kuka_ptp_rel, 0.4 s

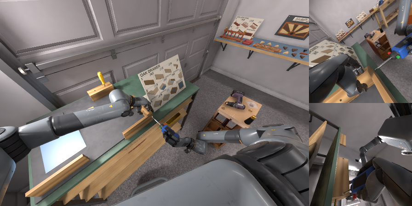R joints 9 66 -69 85 -148 -80 129, 359 -191 40, 90 42 7, -39 75 54, 35, tips 5 18 122, 25 66 124, 6 75 125, -14 66 121. L joints 65 39 -80 102 64 -35 12, 525 -99 100, 2 -10 -99, -34 93 -10, 33, tips 17 -23 123, 26 -70 125, 6 -74 125, -15 -70 121. Torso joints 723. Base. Camera 118 -25 635, 63 -22 -75, -33 -94 0

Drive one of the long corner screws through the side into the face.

R: GRIP(20.5)
L: PTP_REL {A1 -0.01, A2 0.04, A3 0.00, A4 0.05, A5 -0.02, A6 0.01, A7 0.02}
L: GRIP(32.4)
L: SET_middle({middle_x 0.0, middle_y 4.3, middle_z -0.9})
